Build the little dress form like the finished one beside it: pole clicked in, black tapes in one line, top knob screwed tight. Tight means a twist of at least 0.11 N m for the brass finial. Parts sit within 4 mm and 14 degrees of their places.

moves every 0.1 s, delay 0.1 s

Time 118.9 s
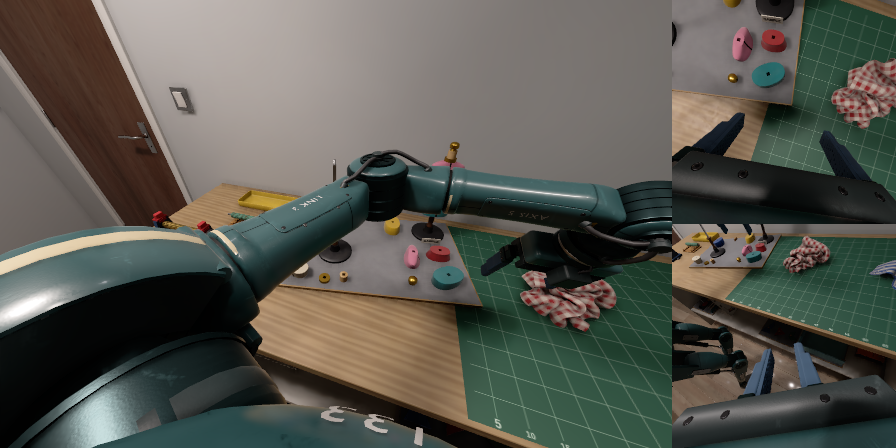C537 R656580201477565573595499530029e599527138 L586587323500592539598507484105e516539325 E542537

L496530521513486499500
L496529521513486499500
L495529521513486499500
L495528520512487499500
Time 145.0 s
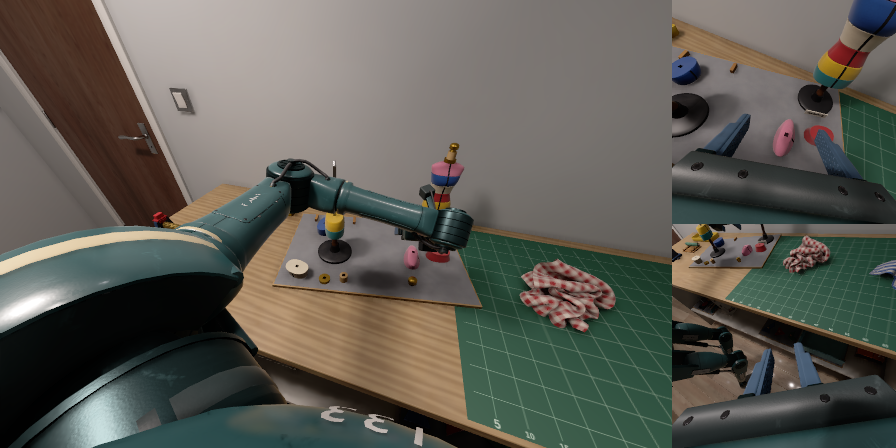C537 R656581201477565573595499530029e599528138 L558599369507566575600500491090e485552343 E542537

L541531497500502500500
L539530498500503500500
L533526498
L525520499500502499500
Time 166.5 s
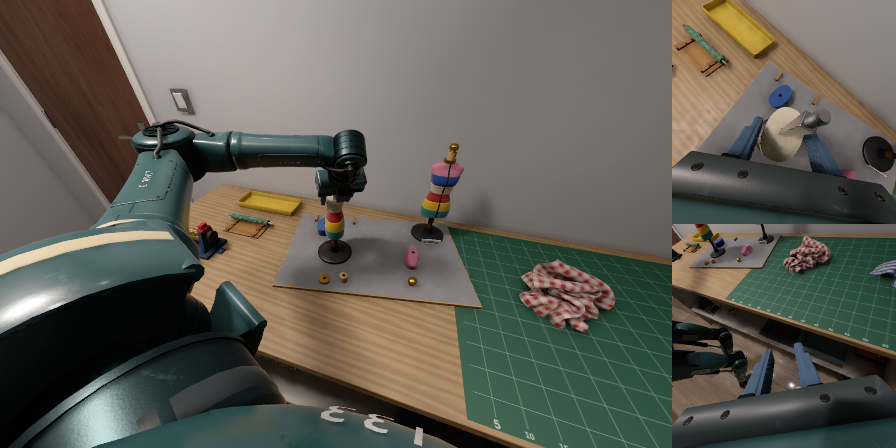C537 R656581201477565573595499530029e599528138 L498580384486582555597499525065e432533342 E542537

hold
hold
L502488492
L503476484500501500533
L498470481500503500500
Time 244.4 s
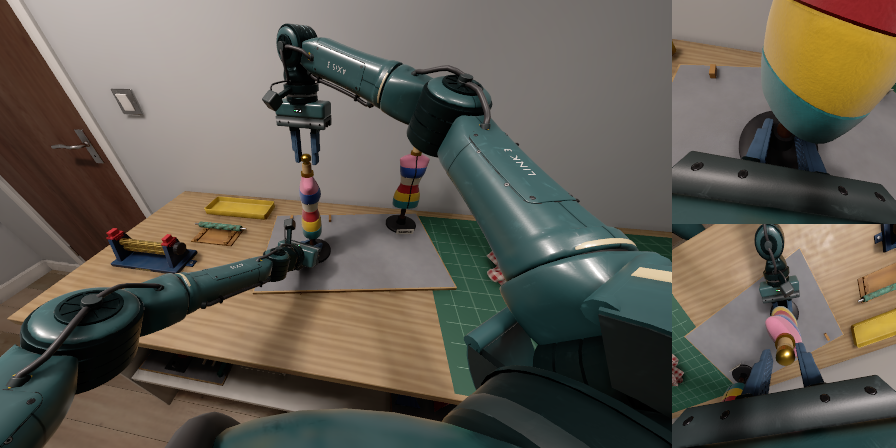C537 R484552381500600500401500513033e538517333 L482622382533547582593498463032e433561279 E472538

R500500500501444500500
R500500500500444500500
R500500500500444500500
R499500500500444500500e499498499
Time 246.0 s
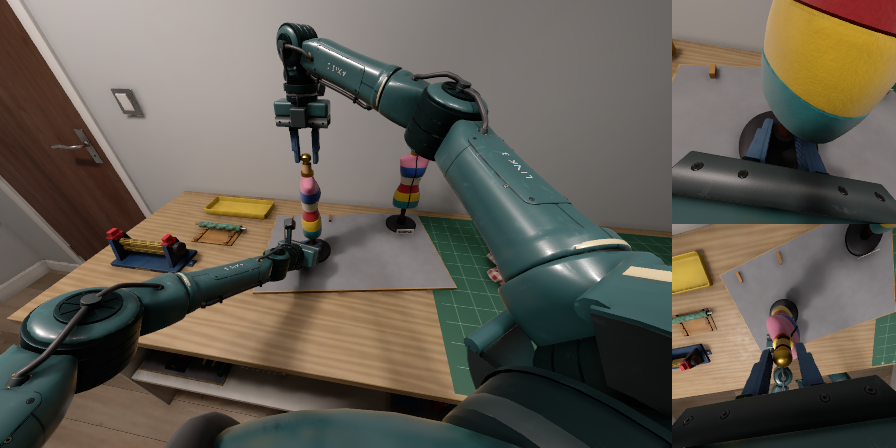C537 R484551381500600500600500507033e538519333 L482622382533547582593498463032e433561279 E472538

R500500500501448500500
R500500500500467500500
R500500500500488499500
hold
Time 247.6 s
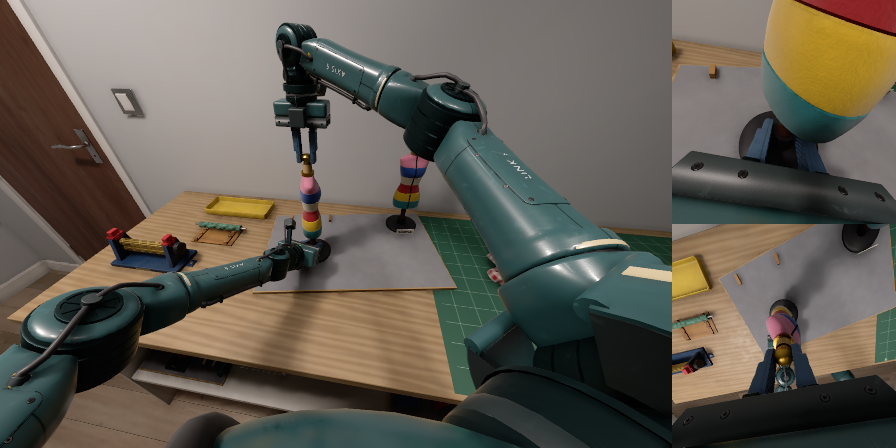C537 R484551381500600501596500472022e537519333 L482622382533547582593499463032e433560280 E472538

R501501500500556500500
R501501501500556500500
R501501501500556500500
R501501500500556500500
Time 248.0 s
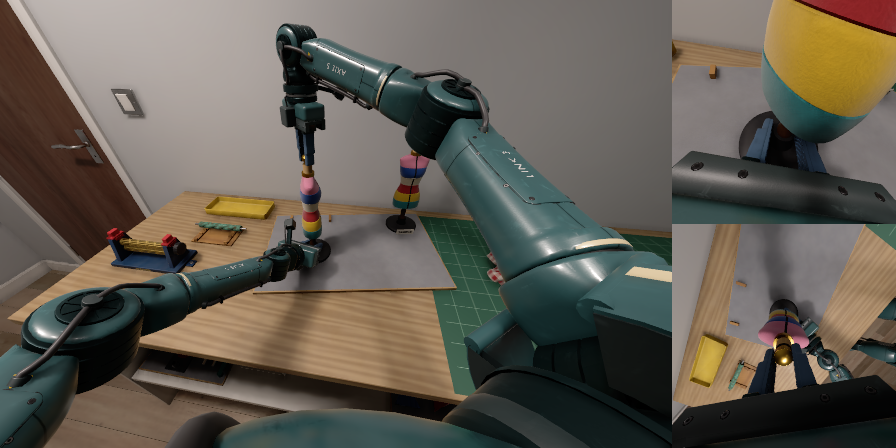C537 R484552381500600500534500406022e538518333 L482622382533547582593499464032e433561280 E472538

R501501500500556500500
R501501501500556500500
R501501501500556500500
R501501500500556500500
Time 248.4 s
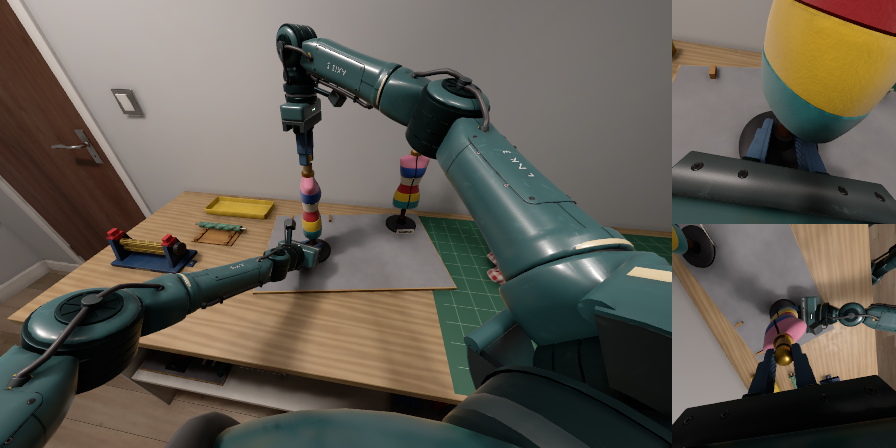C537 R484552381500600500453500412022e538518333 L482622382533547582593499463032e433561280 E472538

R501501500500556499500
R501501500500556499500
R501501500500556500500
R501501500500556500500
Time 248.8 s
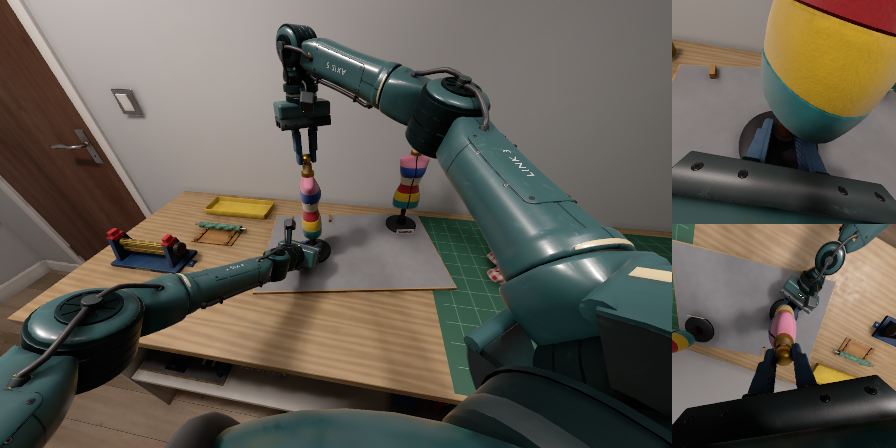C537 R484552381500600501403500476022e538517333 L482622382533547582593498463032e433561279 E472538

R501501500500556500500
R501501500500556500500
R501501499500556500500e501495499
R501501499499556500500
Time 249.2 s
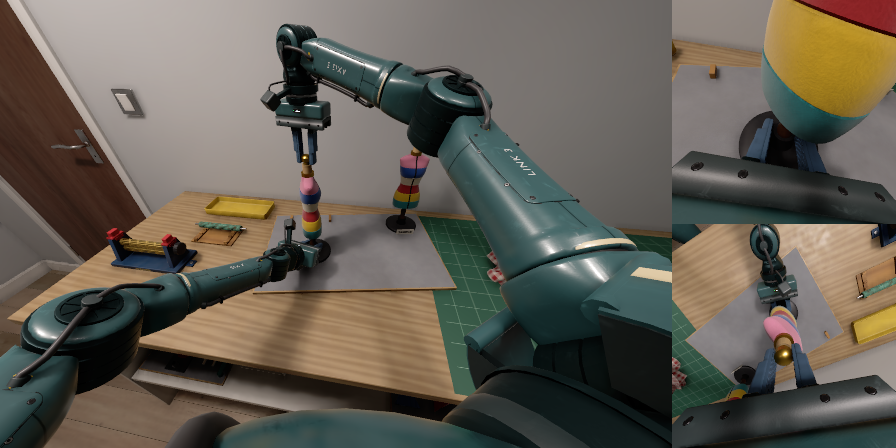C537 R484552381500600501417499556022e538516333 L482622382533547582593498463032e433561279 E472538

R500501500499555500500
R500501500500555500500
R501501500500556500500
R501501500500556500500
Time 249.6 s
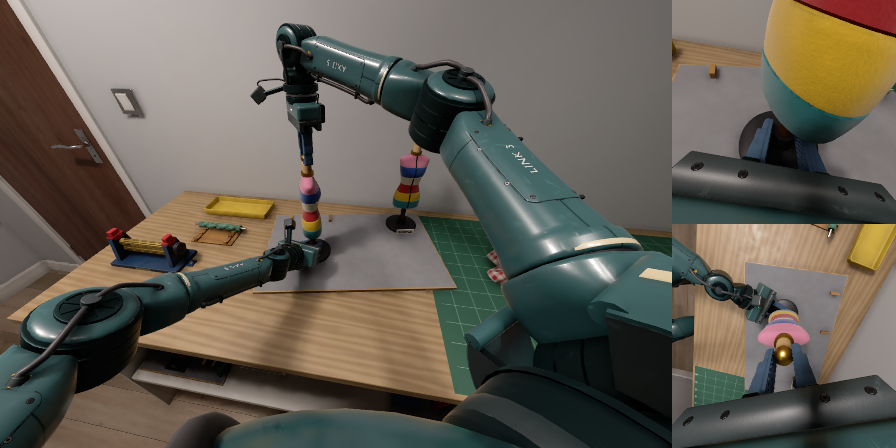C537 R484551381500600501485499599022e538515332 L482622382533547582593498464032e433561280 E472538

R500501500500552500500
R500501500500533500500
R501501500500512500500
hold
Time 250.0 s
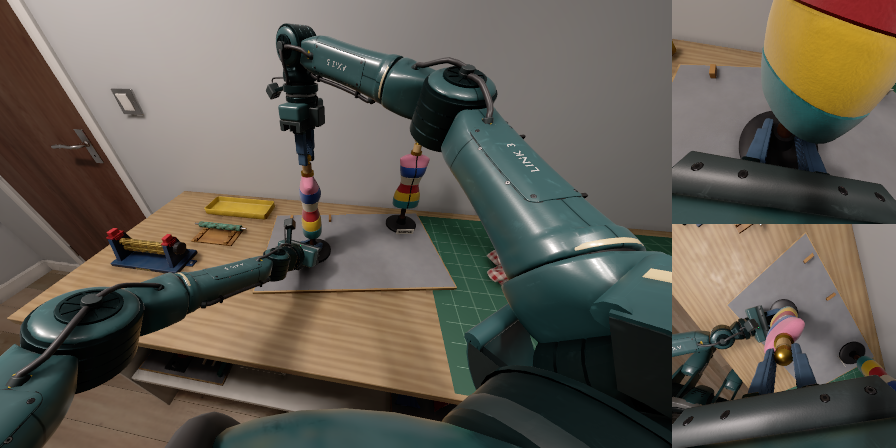C537 R484551381500600501544499590022e538515332 L482622382533547582593498464032e433561280 E472538

hold
R501501500500500500510
hold
hold
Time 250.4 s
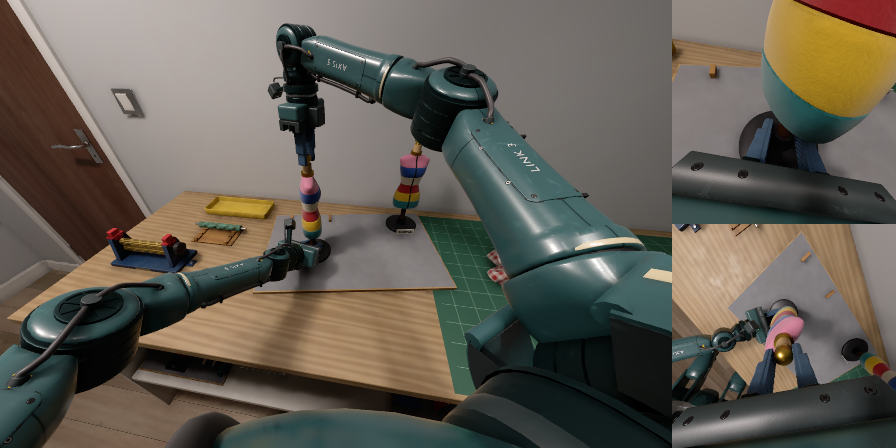C537 R484552381500600501545499590032e539515332 L482622382533547582593498464032e433561279 E472538

hold
R499499500500487500500
R499499500500465500500
R500500500500450500500
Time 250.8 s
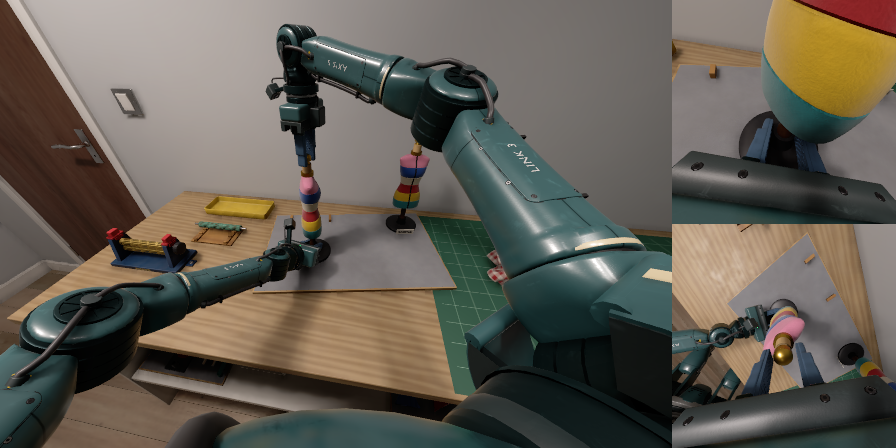C537 R484552381500600501522499598032e538515332 L482622382533547582593498464032e433561279 E472538

R500500500500445500500
R500500500500444500500
R500500500500444500500
R500500500500444500500
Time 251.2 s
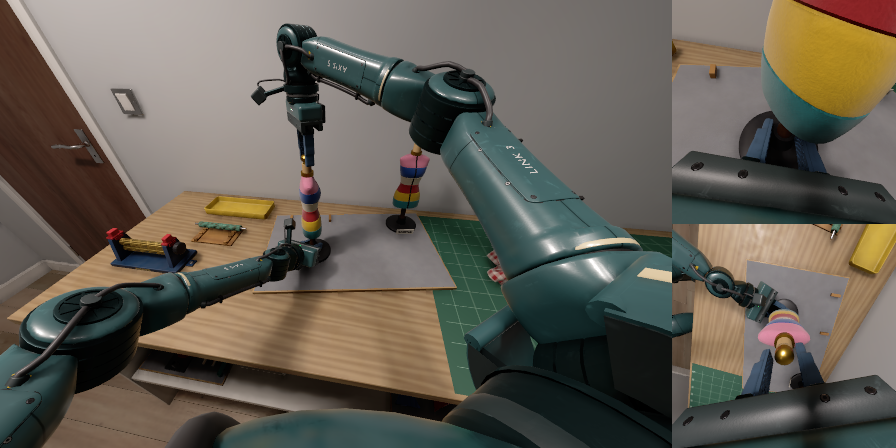C537 R484552381500600501452499588032e538516333 L482622382533547582593498464032e433561279 E472538

R500500500500444500500
R500500500500444500500
R500500500501444500500
R500500500501444500500
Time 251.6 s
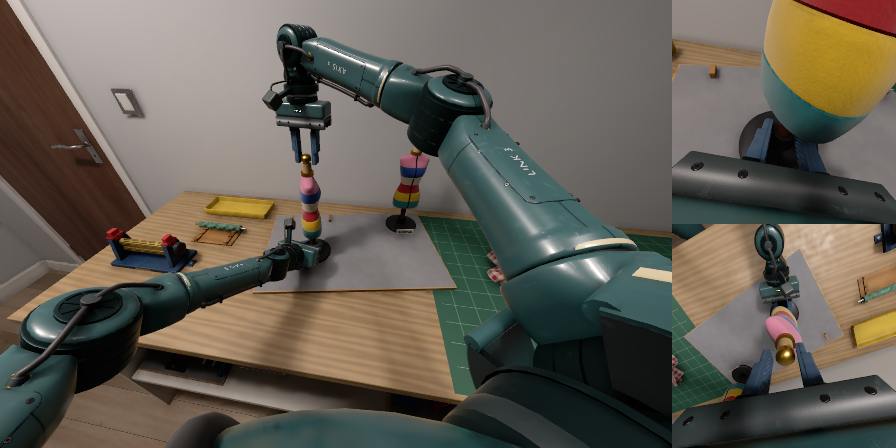C537 R484552381500600501401500513032e538517333 L482622382533547582593498464032e433561279 E472538

R500500500500444500500
R500500500500444500500
R500500500500444500500
R500500500500445500500
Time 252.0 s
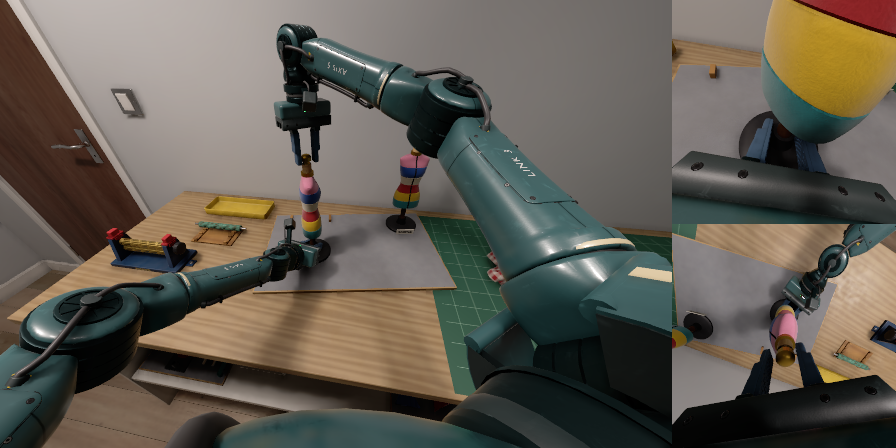C537 R484552381500600501424500435032e538518333 L482622382533547582593498464032e433561279 E472538

R499500500500445500500
R500500500500444500500
R500500500500444500500
R500500500500444500500
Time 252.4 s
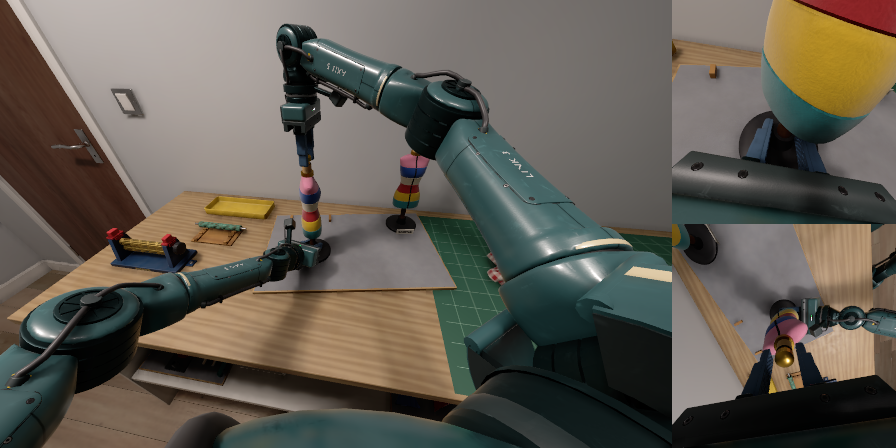C537 R484552381500600500486500401032e538518333 L482622382533547582593498464032e433561279 E472538

R500500500500444500500
R500500500500444500500e501497499
R500500500500444500500
R500499500500444500500
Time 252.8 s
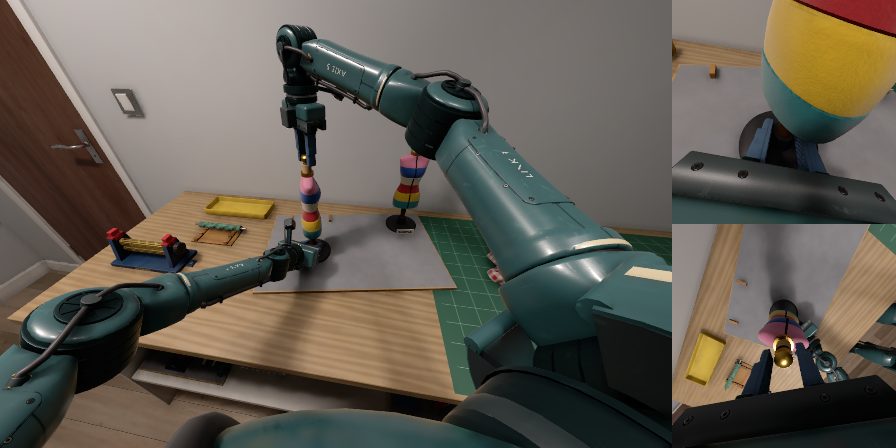C537 R484552381500600500564500424032e538518333 L482622382533547582593498464032e433561279 E472538

R500500500500445500500
R500500500500445500500
R500500500500444500500
R500500500500444500500
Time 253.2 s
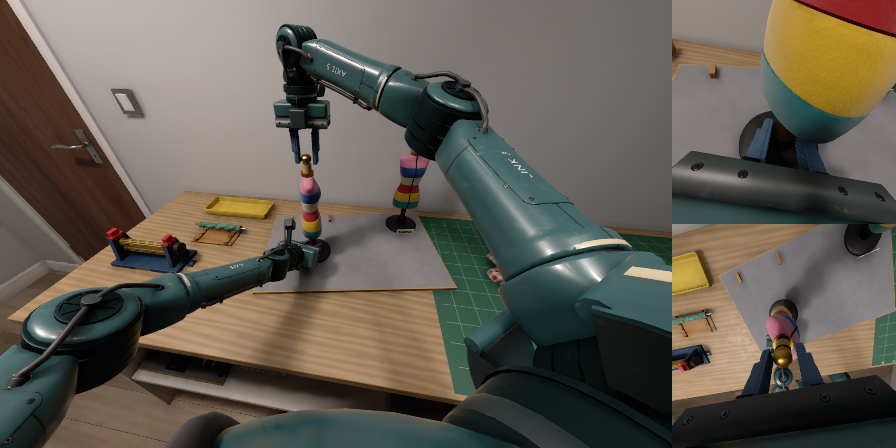C537 R484552381500600501600500496032e538519333 L482622382533547582593498464032e433561279 E472538

R500500500500444500500
R500500500500457500500
R500500500500479500500
hold
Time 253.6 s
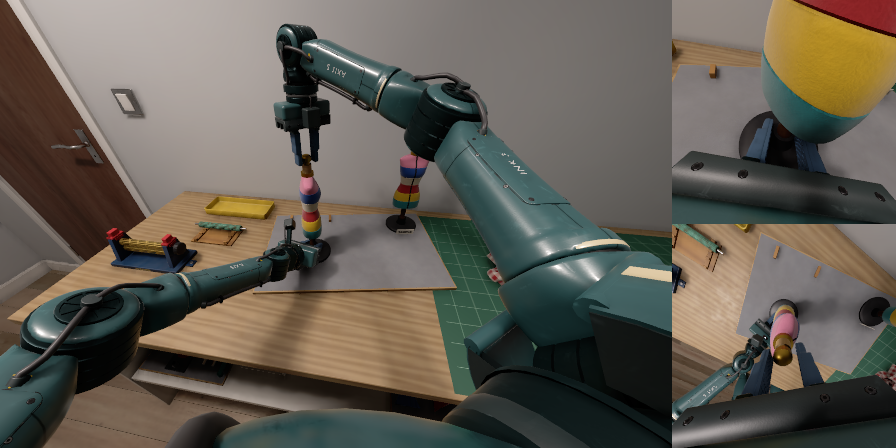C537 R484552381500600500579500561032e538519333 L482622382533547582593498464032e433561279 E472538

hold
R500500500500500500482
hold
hold
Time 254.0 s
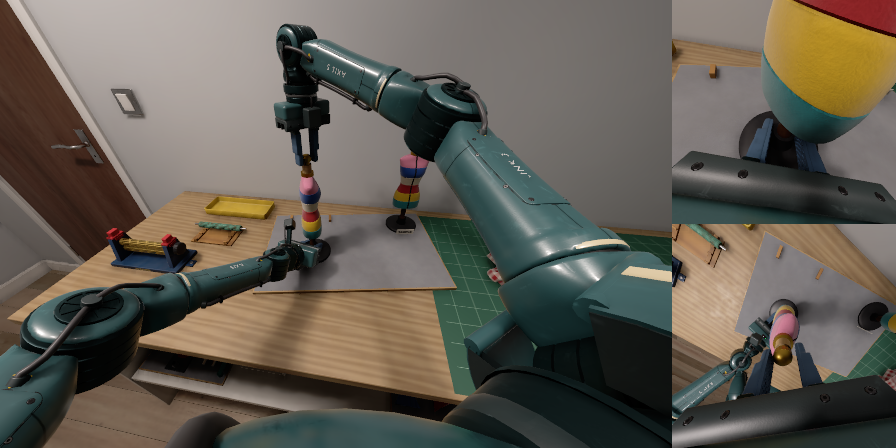C537 R484552381500600500578500562026e538519333 L482622382533547582593498464032e433561279 E472538

hold
hold
hold
R501500501500513500500
R501500501500535500500
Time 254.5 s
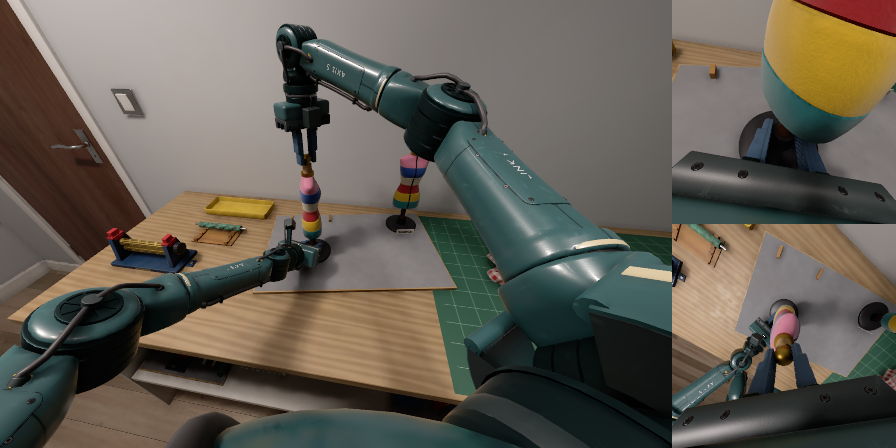C537 R484552381500600500579500561023e538519333 L482622382533547582593498463032e433561280 E472538

R501500501500550500500
R501500500500555500500
R501500500500557500500
R501500501500557500500
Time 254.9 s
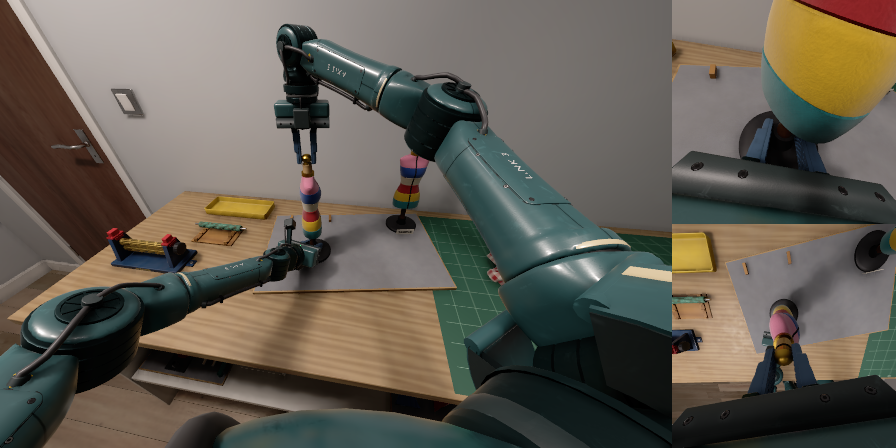C537 R484552381500600500600500493023e538519333 L482622382533547582593499463032e433561280 E472538

R501500501500556500500
R501500501500556500500
R501501500500556500500
R501501500500556500500
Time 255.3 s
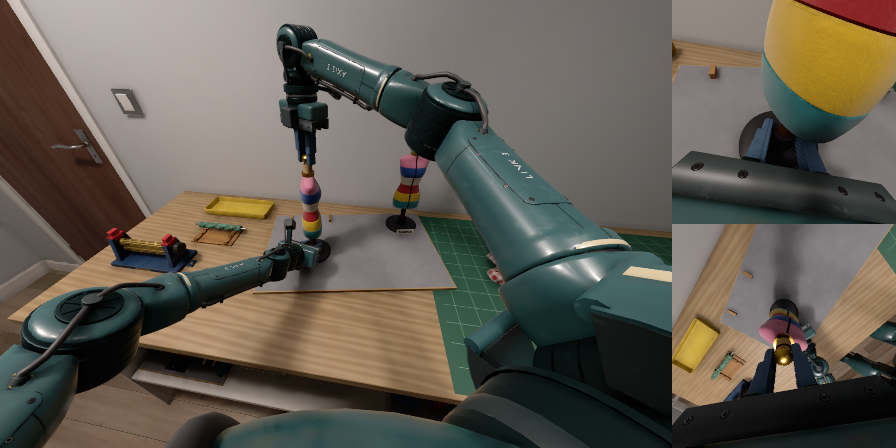C537 R484552381500600500562501421023e538519333 L482622382533547582593499463032e433561280 E472538

R501501500500557499500
R501501501500557500500
R501501500500556500500
R501501500500556500500e501495499
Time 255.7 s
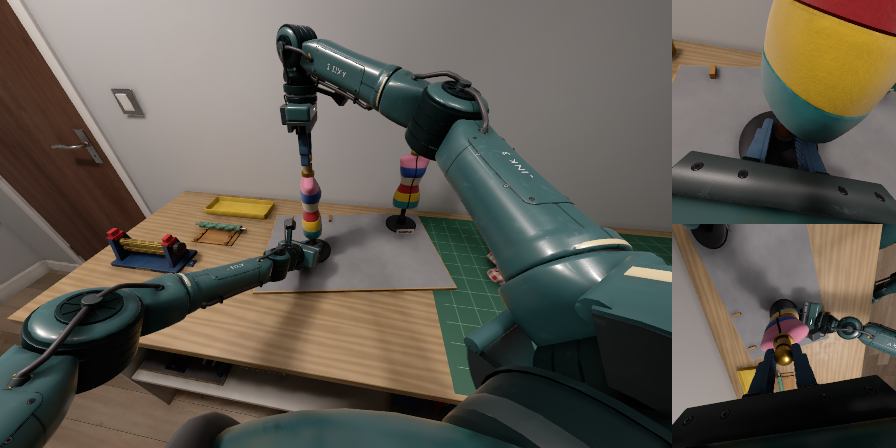C537 R484552381500600501482501402023e538519333 L482622382533547582593499463032e433561280 E472538

R501501500500556500500
R501501500500556500500
R501501500500556500500
R501501500500556499500
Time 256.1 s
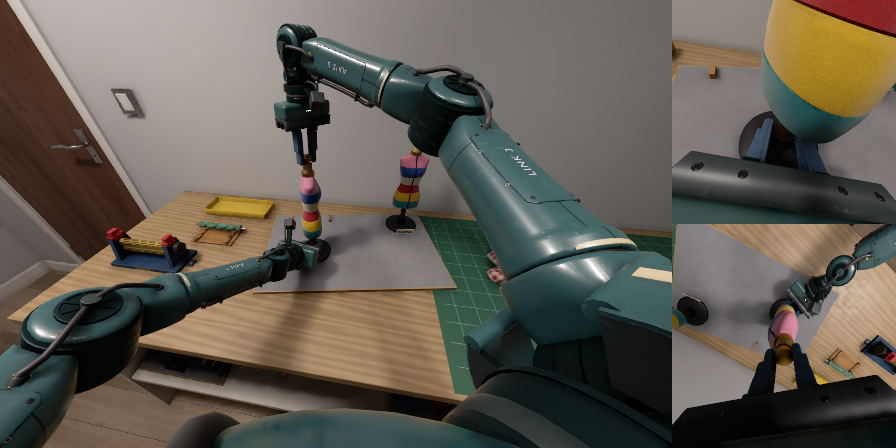C537 R484552381499600501415500447023e538517333 L482622382533547582593499463032e433561279 E472538

R501501500499556500500
R501501500499556500500
R501501499500556500500
R501501499500556500500
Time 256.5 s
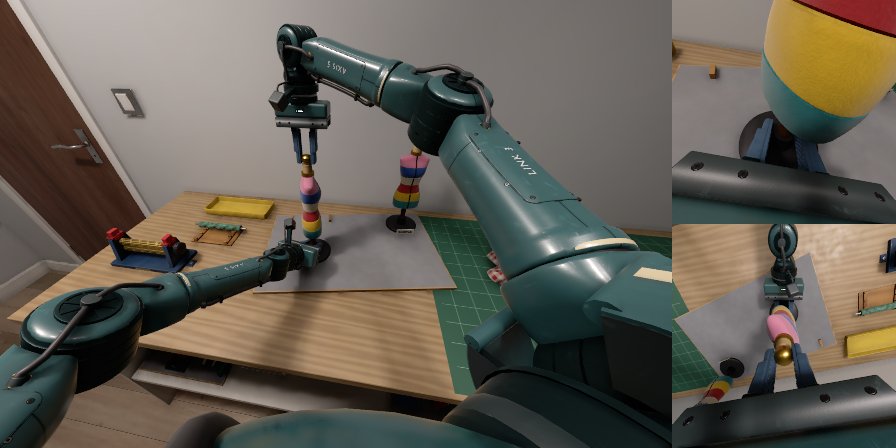C537 R484552381500600501407499537023e538516333 L482622382533547582593499463032e433561279 E472538

R501501500499556500500
R500501500499557500500
R500501500500557499500
R500501499500556499500
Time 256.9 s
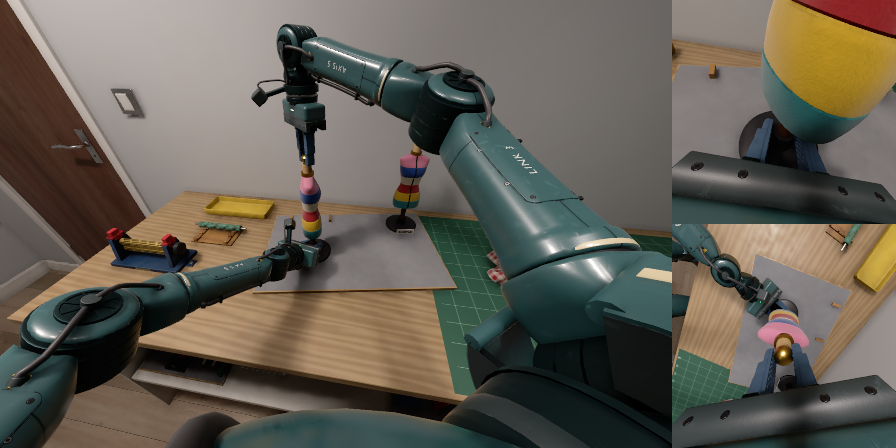C537 R484552381500600501465499594022e538516332 L482622382533547582593498463032e433561279 E472538

R500501499500556500490
R500501500500557500500
R500501500500544500500
R500501500500522500500
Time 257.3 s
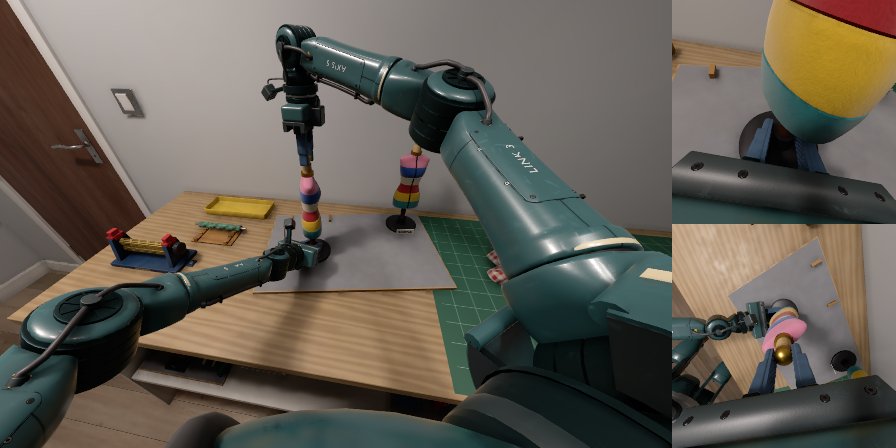C537 R484552381500600501539499592022e538515332 L482622382533547582593498463032e433561280 E472538

hold
hold
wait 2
R500501500500501500511
hold
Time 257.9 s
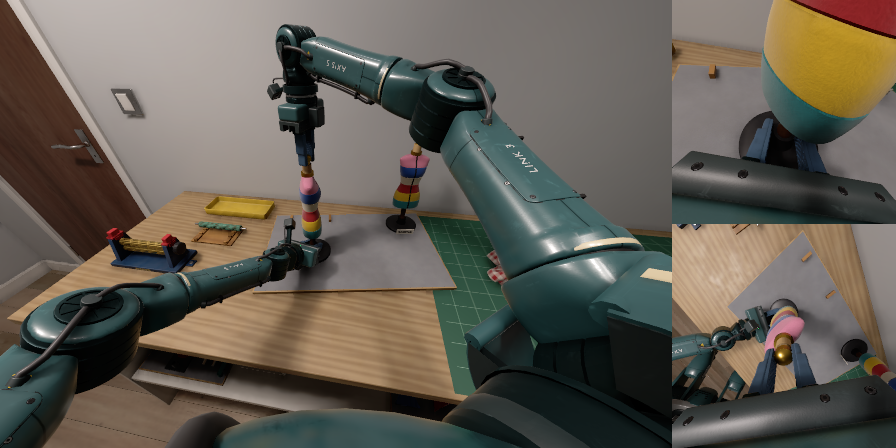C537 R484552381500600501543499590022e538515332 L482622382533547582593498463032e433561280 E472538

hold
R500499500
R500499500500491500500
R500499500500474500500
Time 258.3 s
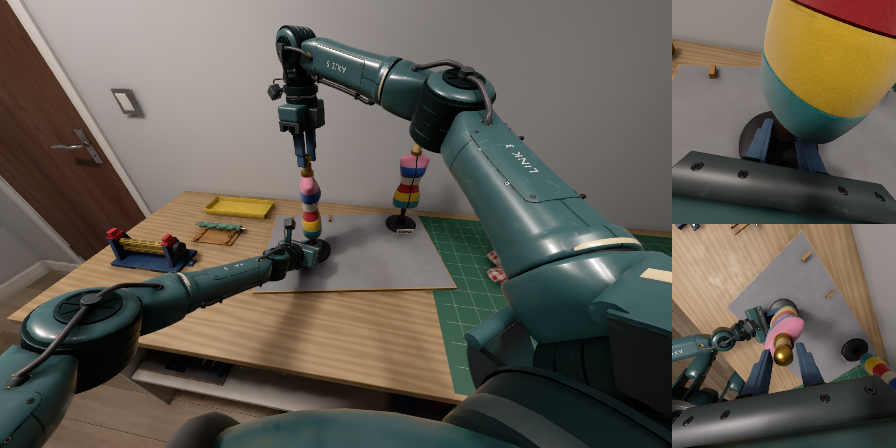C537 R484552381500600501543499590033e538515332 L482622382533547582593498463032e433561279 E472538

R500500500500462500500
R500500500500458500500
R500500500500458500500
R500500500500458500500
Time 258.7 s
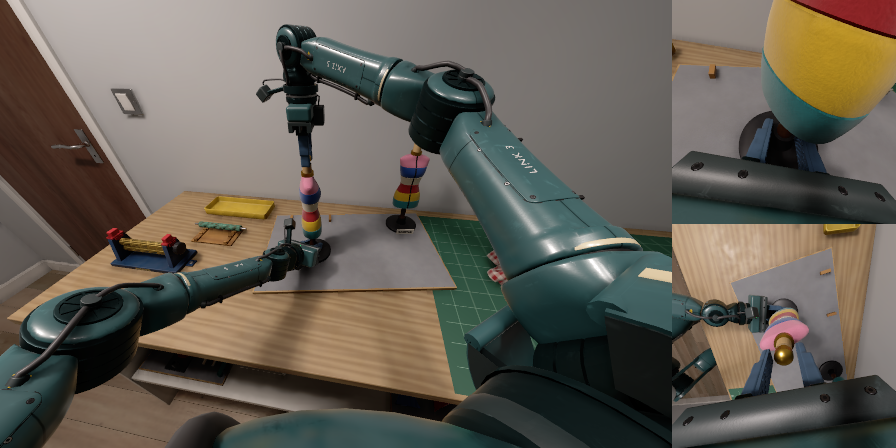C537 R484552381500600501497499600033e538516332 L482622382533547582593498463032e433561279 E472538

R500500500500458500500
R500500500500458500500
R500500500500468500500
R500500500500485500500
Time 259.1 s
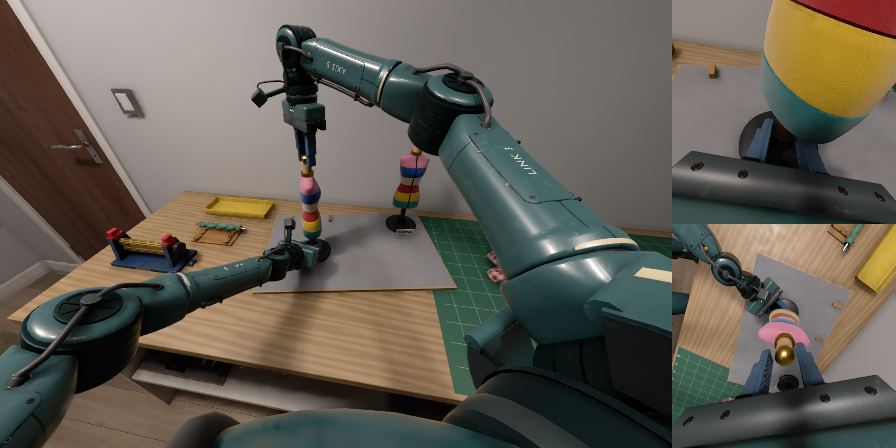C537 R484552381500600501438500579033e538517333 L482622382533547582593498463032e433561279 E472538

R500500500500496500500
hold
R500500500500500500482
hold
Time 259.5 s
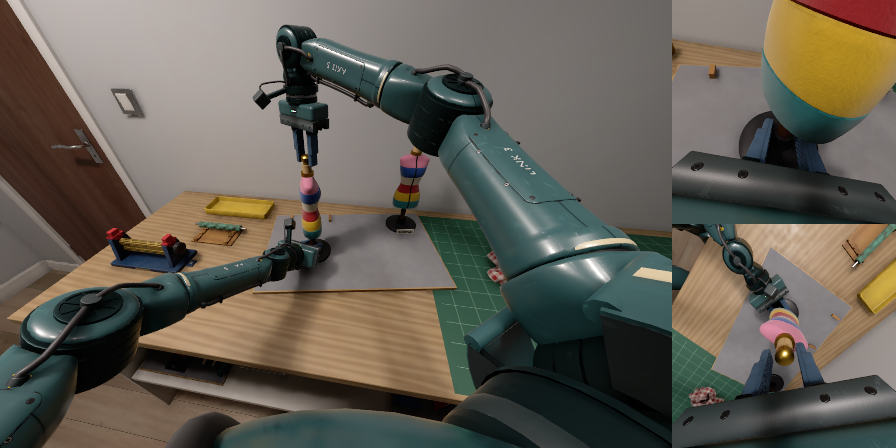C537 R484552381500600501428500569033e538517333 L482622382533547582593498463032e433561279 E472538

hold
hold
hold
hold
R501500499500512500500
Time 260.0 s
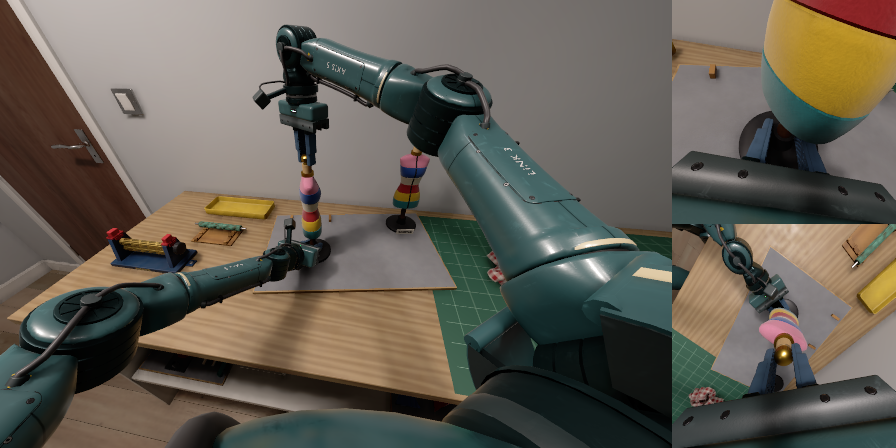C537 R484552381500600501428500569022e538517333 L482622382533547582593498463032e433561279 E472538

R501500499500532500490
R500500500500547500500
R500500500500552500500
R500500500500553500500e500496499
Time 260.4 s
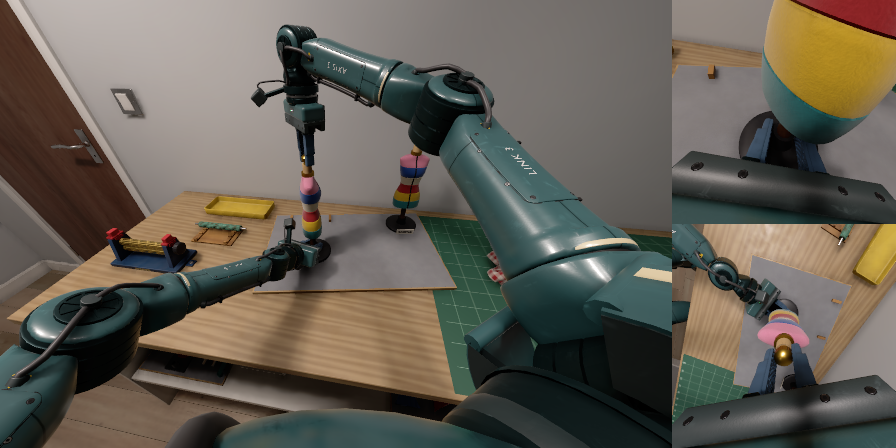C537 R484552381500600501469499595022e538516333 L482622382534547581593498463032e433561279 E472538

R500500500500553500500
R500500500500542500500
R500500500500522500500
hold
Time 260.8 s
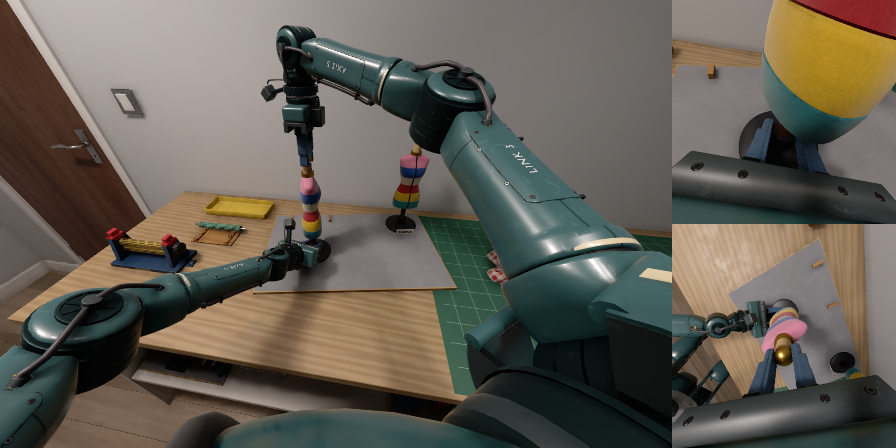C537 R484552381500600501531499595022e538515332 L482622382534547581593498463032e433561279 E472538

hold
R500500500500505500500
R500500500500507500500
R500500500500506500500
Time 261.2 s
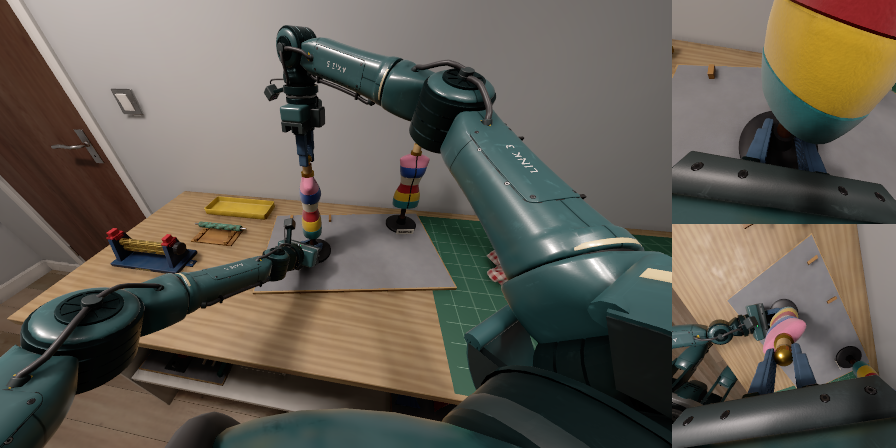C537 R484552381500600501536499593022e538515332 L482622382534547581593498463032e433561279 E472538

hold
hold
R500500500500505500500
R500500500500507500500
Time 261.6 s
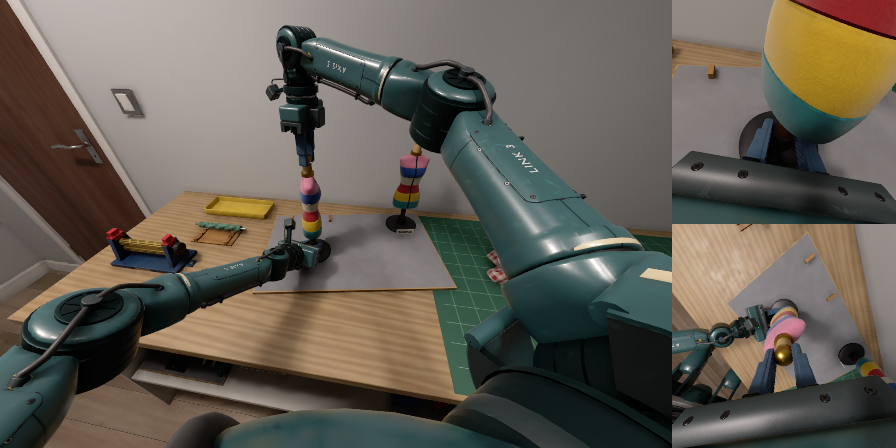C537 R484552381500600501539499592022e538515332 L482622382534547581593498463032e433561279 E472538

hold
R500500500500503500500
hold
hold
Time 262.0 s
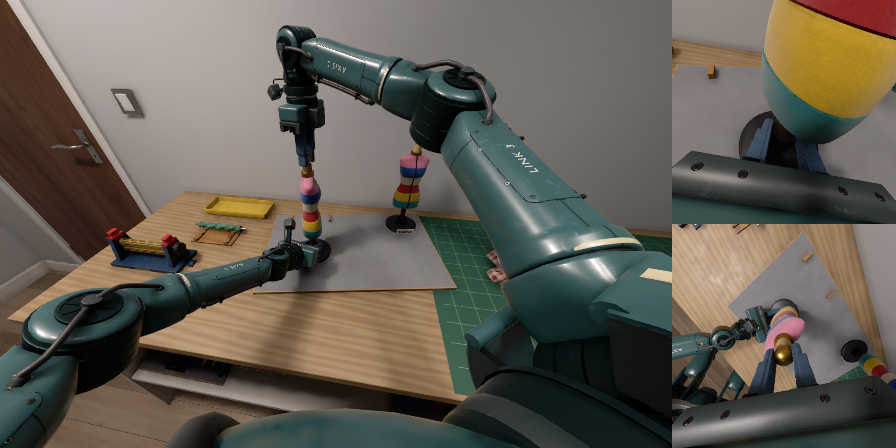C537 R484552381500600501543499590023e538515332 L482622382534547581593498463032e433561279 E472538

R500500500500501500517 L499500500500499501518
hold
hold
hold
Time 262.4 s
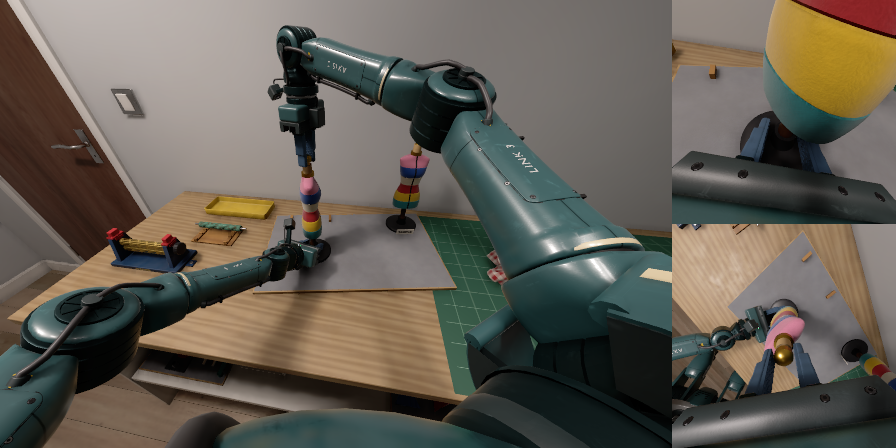C537 R484552381500600501544499590036e538515332 L482622382533547582593499463048e433561280 E472538

hold
hold
R499493499 L498497494
R498480498 L494491483
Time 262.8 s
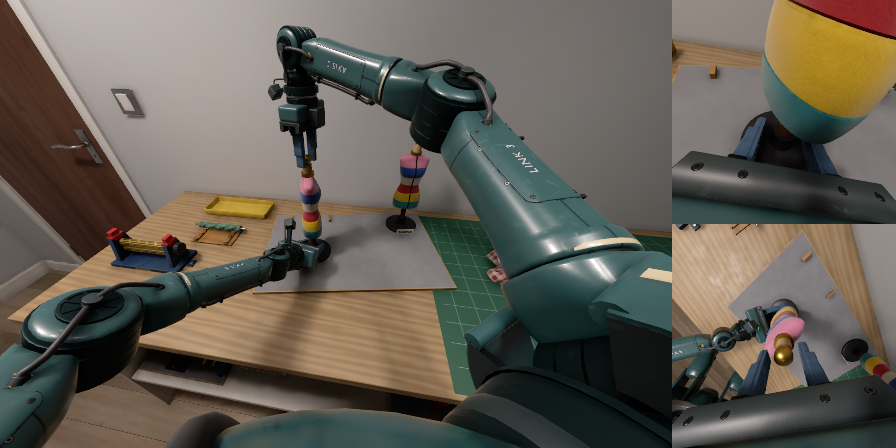C537 R484551381500600501544499590039e538515332 L482622381533547582593499463050e431560279 E472538

R492475495501498503500 L488484473
R484481491501493508500 L484479465
R479489487501490511500 L483477461
R475494484501488513500 L484477460
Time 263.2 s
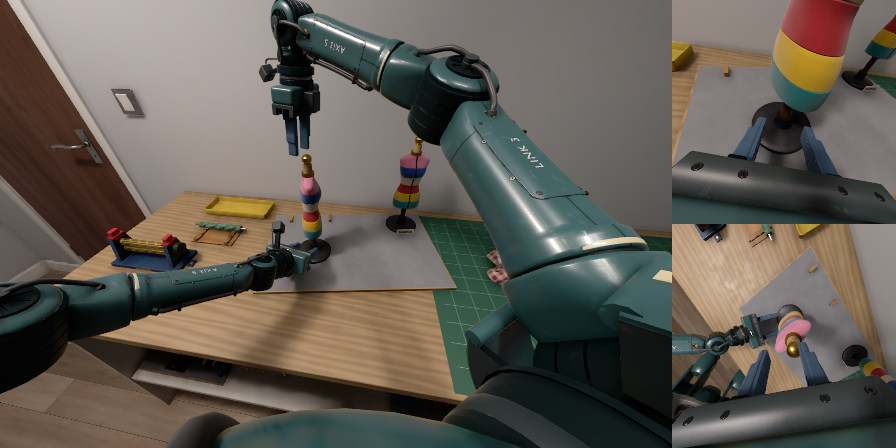C537 R479544378492600501538502593039e537512331 L477615369532547582593499464050e418554277 E472538

R472497482501487515500 L485479463
R471499482501487515500 L487483470
R471498482501488515500 L492489481
R472498482501488515500 L496496492
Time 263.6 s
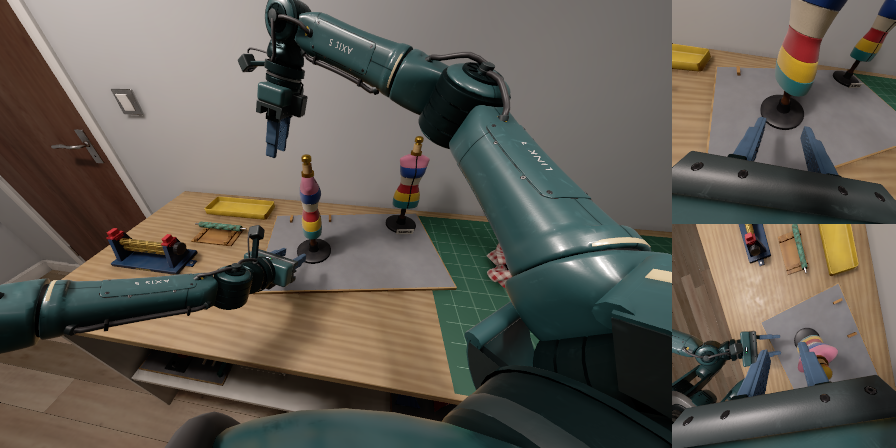C537 R465542370469595500516506598039e543515333 L471606354533547582593499464050e401545268 E472538

R472497482501487515500
R472498482501487514500
R472497481501487514500 L501500500
R472497480501488515500
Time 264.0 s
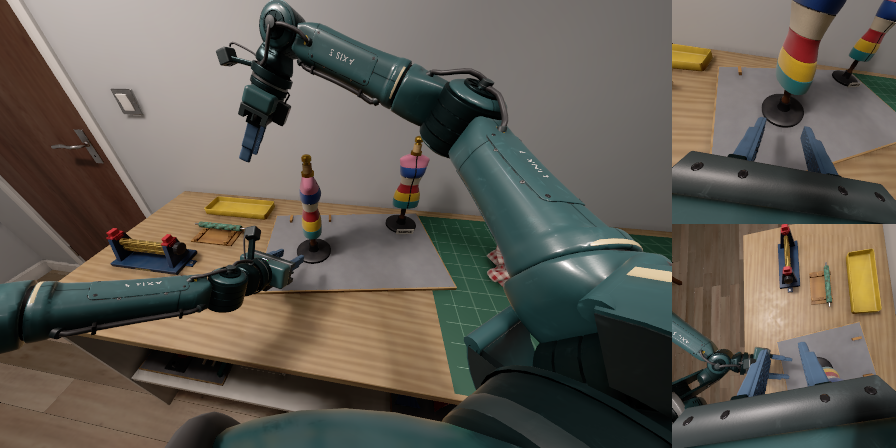C537 R453541362450586493495505600039e544519334 L471606354533547582593499463050e401545268 E472538

R473497481501488515500 L500500500
R473497481501487515500
R472496481501487515500
R472496481501488514500
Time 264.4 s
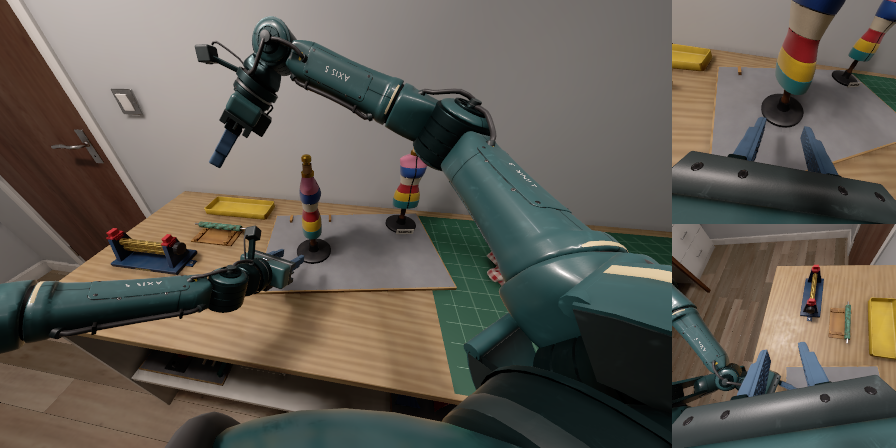C537 R441540354434574484476500597039e542525335 L471606354533547582593499463050e401545268 E472538

R475496483502491515500
R480496487501495517500e504515503
R485495492500499519500
R486494493500502519500
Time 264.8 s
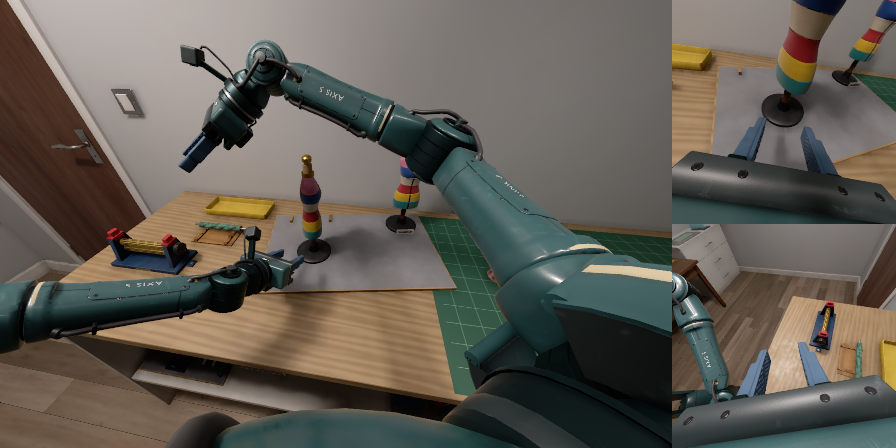C537 R431538348420556479469491594039e542532337 L471606354533547582593499463050e401545268 E472538

R487494494500503519500
R487493494500503519500
R488494495500503519500
R489494496500503519500
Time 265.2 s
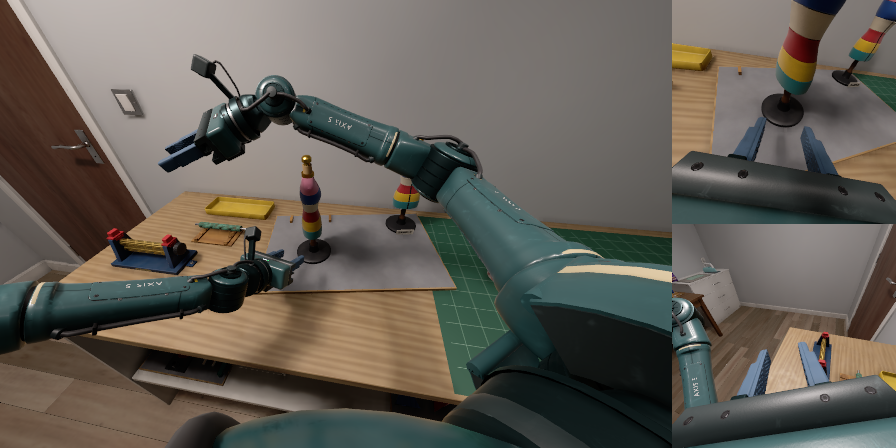C537 R425536345407531483477482596039e546542337 L471606354533547582593499463050e401545268 E472538

R491494498500503519500
R493493499500503520500
R495494503499505517500
R496496509498510511500
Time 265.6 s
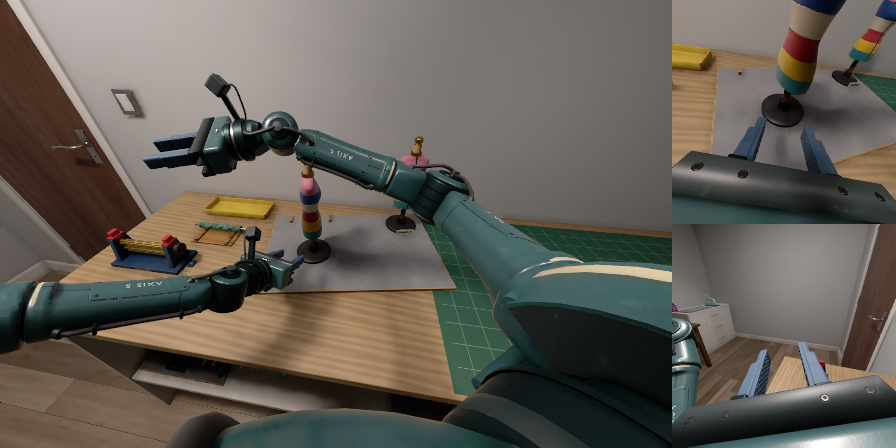C537 R422533345401507487486478596039e547551336 L471606354533547582593499463050e401545268 E472538

R498497510498511506500
R500498508499509503500
R501499508499506501500
R502500508499505500500
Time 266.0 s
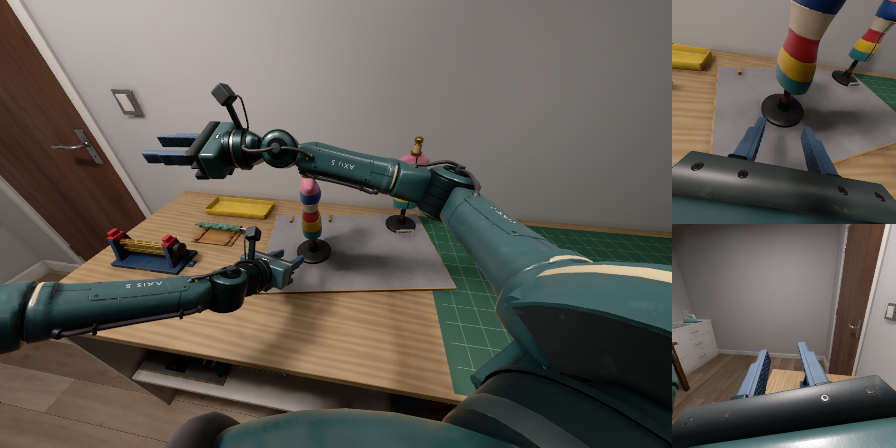C537 R422532349400498502502479598039e550547337 L471606354533547582593499463050e401545268 E472538

R502501507499505500500e507471502
R499500500498503500500
R498501500498503500500e498442495
R503501511498507500500e497430489
